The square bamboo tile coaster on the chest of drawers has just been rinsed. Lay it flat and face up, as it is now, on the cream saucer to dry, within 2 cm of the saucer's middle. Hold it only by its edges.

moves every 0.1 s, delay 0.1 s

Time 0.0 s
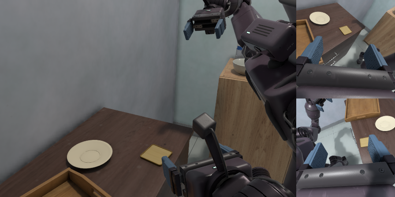C526 R546541450457542420416515553094e610526562 L523577341473529592595494529094e585633289

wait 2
R498500502
R496501505499501500500
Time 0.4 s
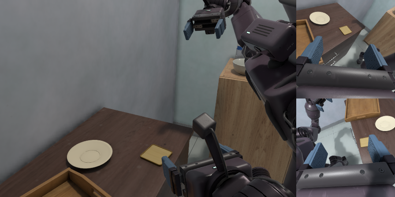C526 R546541450457542420416515553094e610526562 L523577341473529592595494529094e585633289

R493501508499502500500
R491502511499503500500
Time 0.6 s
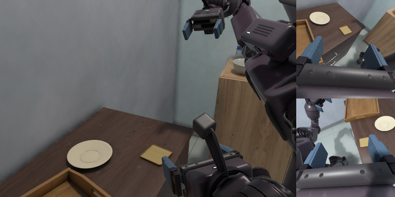C526 R545541452456541420417515553094e610527562 L523577341473529592595494530094e585633289

R489503513499503500500
R486505516498503500500
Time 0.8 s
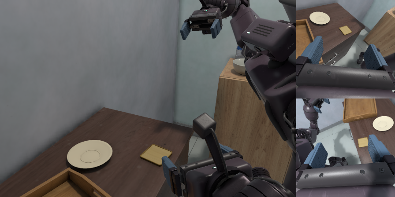C526 R543541454455541421418516555094e610529564 L523577341473529592595494530094e585633289

R483507518498504499500
R482509520498505498500
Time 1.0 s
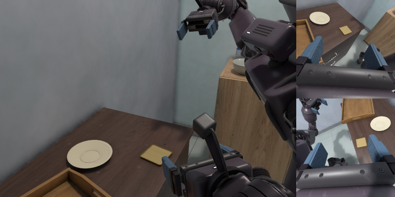C526 R540543457453539421419516556094e609533566 L523577341473529592595494530094e585633289

R481512520498505498500
R478515520498505498500e491528511
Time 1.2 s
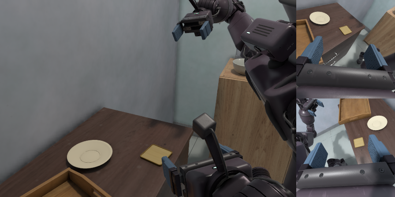C526 R536544461451539422421518559094e608538568 L523577341473529592595494530094e585633289

R476519519498504498500e487532510
R475522517498504497500e482535508
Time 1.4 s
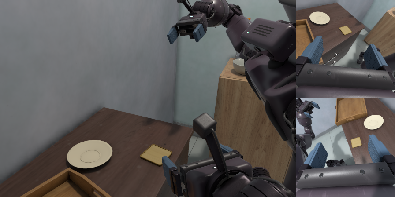C526 R531548465449539423424521561094e606544570 L523578341473529592595494530094e585633289

R475527515499504496500e481535507
R476530510499504496500e479536504
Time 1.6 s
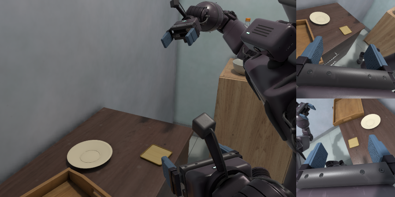C526 R526553469448539424426523563094e602551571 L523577341473529592595494530094e585633289

R474535505500503495500e474538502
R475538500501502495500e472536499
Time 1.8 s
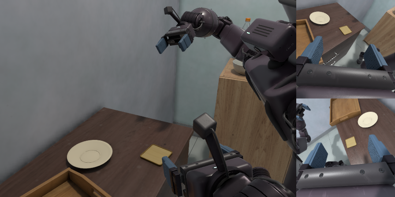C526 R521559471447540425428526564094e598559572 L523578341473529592595494530094e585633289

R477539495502501495500e469534495
R478542489503500494500e467533493
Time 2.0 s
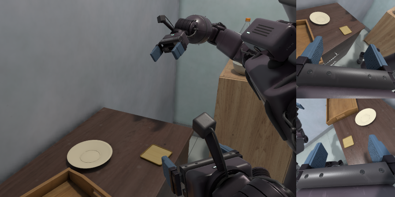C526 R516567470448542426429528565094e592566572 L523577341473529592595494530094e585633289

R479544483504499494500e464532489
R482544477505498495500e462530486
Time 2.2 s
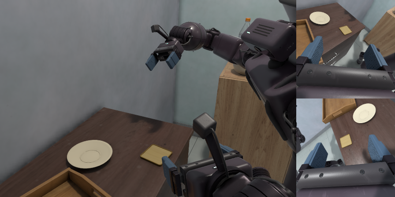C526 R511576468450547427431529566094e585573571 L523578341473529592595494530094e585633289

R486543472506498496500e462527483
R489544469507497496500e461524480
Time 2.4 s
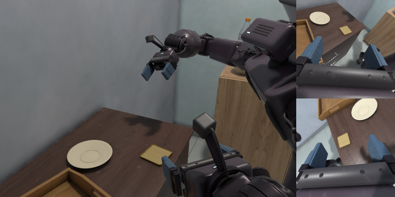C526 R508585463453551428430529566094e578580568 L523577341473529592595494530094e585633289

R491542466508496497500e462520478
R494540465508496498500e462518476
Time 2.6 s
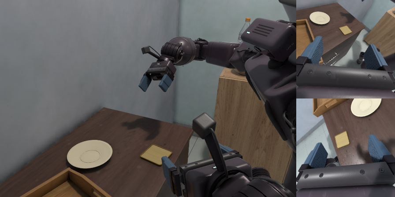C526 R506594456456556429430528566094e570585564 L523578341473529592595494530094e585633289

R498537464509496499500e464514474
R501536464509495499500e466512474
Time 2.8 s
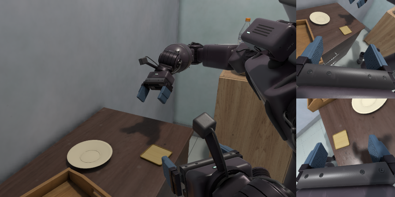C526 R505602449459560431428525565094e562589559 L523577341473529592595494530094e585633289

R502533465510495500500e468508473
R504531468510495501500e470506473
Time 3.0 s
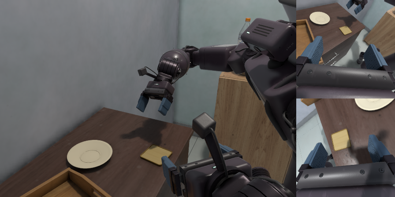C526 R505609441461565434426521564094e555591553 L523577341473529592595494530094e585633289

R505528471509495502500e473504475
R506525474508495502500e476503476
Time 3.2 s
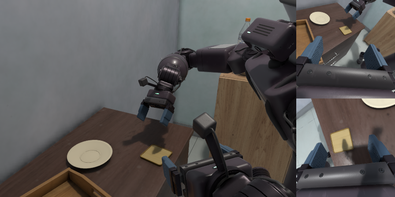C526 R506615435463569438423515562094e549593548 L523577341473529592595494530094e585633289

R506522476508495503500e479501477
R506518479507496503500e482500479
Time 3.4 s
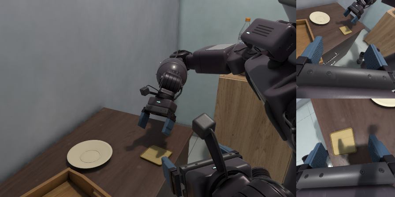C526 R507620430464572440421511561094e544593543 L523578341473529592595494530094e585633289

R506515483506497503500e485500482
R505514487505497502500e488500485
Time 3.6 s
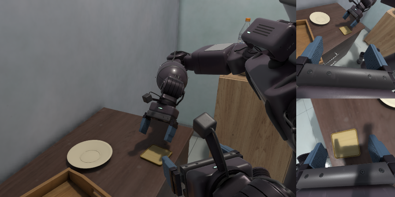C526 R508624425464574443419506559094e540593538 L523577341473529592595494530094e585633289

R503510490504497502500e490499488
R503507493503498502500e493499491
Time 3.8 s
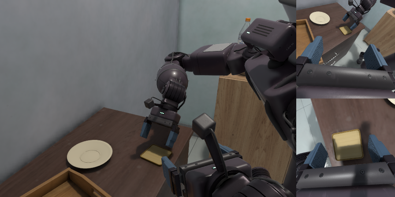C526 R509627423464575445418503557094e537594535 L523578341473529592595494530094e585633289

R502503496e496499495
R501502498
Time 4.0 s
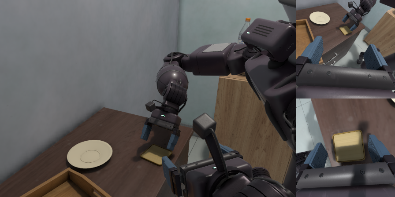C526 R509628422463576446417500556094e536593533 L523577341473529592595494530094e585633289

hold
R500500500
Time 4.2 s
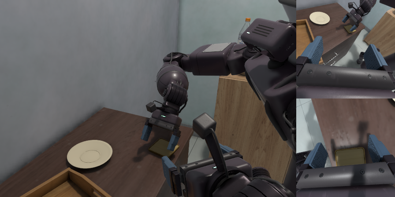C526 R509628421463576446417500556094e535593533 L523577341473529592595494530094e585633289

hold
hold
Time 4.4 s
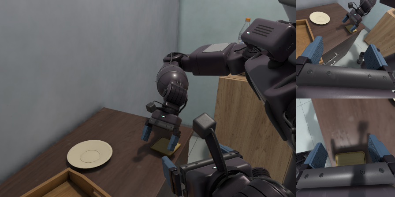C526 R509628421463576446417500556094e535593533 L523577341473529592595494530094e585633289

hold
R511499515501501500500
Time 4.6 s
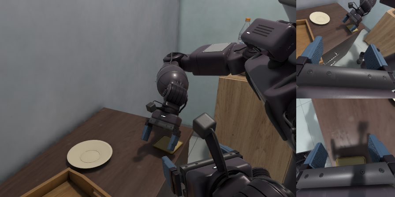C526 R509628421463576446417500556094e535593533 L523577341473529592595494530094e585633289

R522499529
R527500536500501500500
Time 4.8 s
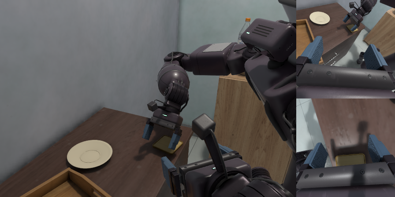C526 R512628425463576447418500557094e537593534 L523578341473529592595494529094e585633289

R523502530500501500500e526494529
R514502518500501500500e516495517
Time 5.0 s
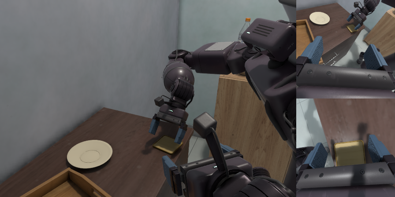C526 R518628432462576447418500557094e542592541 L523577341473529592595494530094e585633289

Re506497507
hold
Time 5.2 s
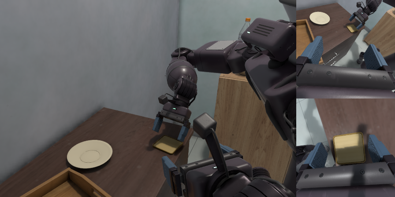C526 R520628435462576447418499558094e546591546 L523577341473529592595494530094e585633289

hold
R500504501
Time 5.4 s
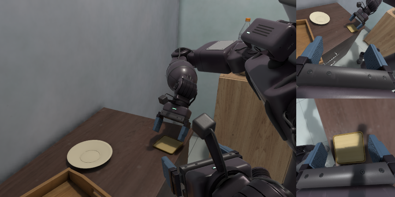C526 R520628435462576447418500558094e546591546 L523578341473529592595494529094e585633289

R499509501
R498514501
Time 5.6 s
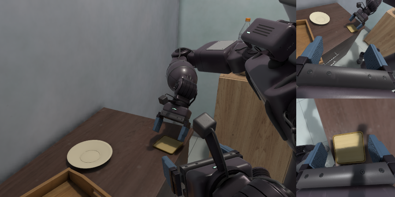C526 R520629436462576447418500558094e547591546 L523577341473529592595494529094e585633289

R498515500500501500500
R498514499
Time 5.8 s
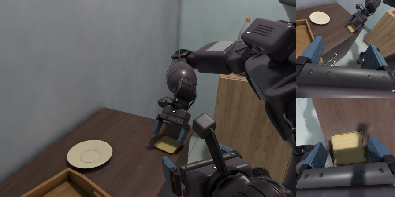C526 R519632436462576447419500558094e547593546 L523578341473529592595494530094e585633289

R498513498
R498510498
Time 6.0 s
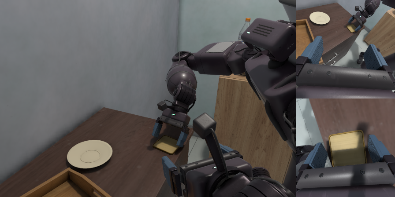C526 R519635435462576447419500559094e548596546 L523577341473529592595494530094e585633289

R499507499e499502498
R499503499
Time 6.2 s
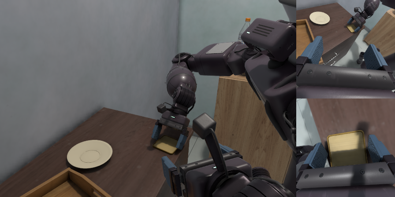C526 R519637435462576447419500559094e548597545 L523577341473529592595494530094e585633289

hold
hold
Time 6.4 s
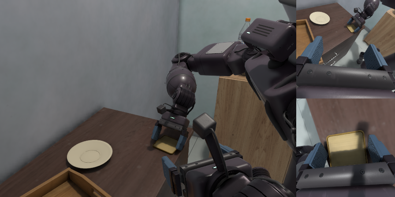C526 R518637435461576447419500559094e547597545 L523577341473529592595494530094e585633289

R501500500500500500480
hold
R500500500
